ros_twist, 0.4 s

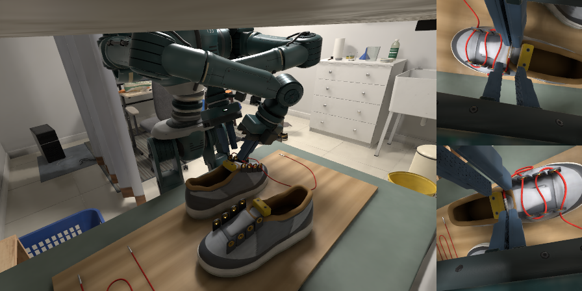R 400 -19 142, -36 -33 -87, -6 94 -33, 2. L 349 -29 152, 36 2 -93, 8 -100 1, 20. Base. Camera 832 -354 447, -77 46 -45, 53 85 -6

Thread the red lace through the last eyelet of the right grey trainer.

right_twist: {linear: {x: 0.000, y: 0.000, z: 0.000}, angular: {x: 0.00, y: 0.00, z: 0.00}}
right_gripper: {position: 0.000}
left_twist: {linear: {x: 0.026, y: 0.011, z: -0.020}, angular: {x: 0.02, y: 0.00, z: -0.02}}
left_gripper: {position: 0.013}
cmd_vel: {linear: {x: 0.000, y: 0.000}, angular: {z: 0.000}}
